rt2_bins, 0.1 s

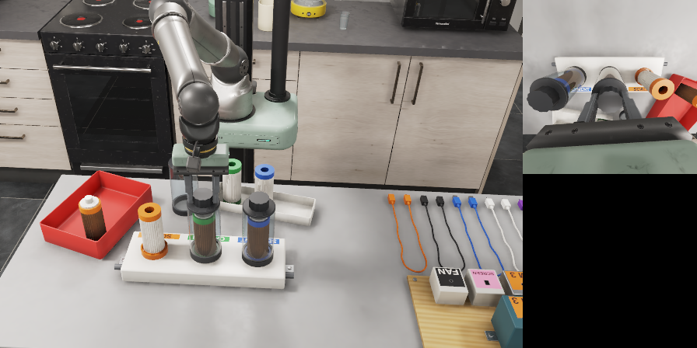R 652 7 211, 0 0 -100, 10 -100 0, 42. Base. Camera 1514 161 911, -81 -3 -59, -5 100 2

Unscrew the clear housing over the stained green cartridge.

0 128 128 128 128 128 128 128 128 128 128
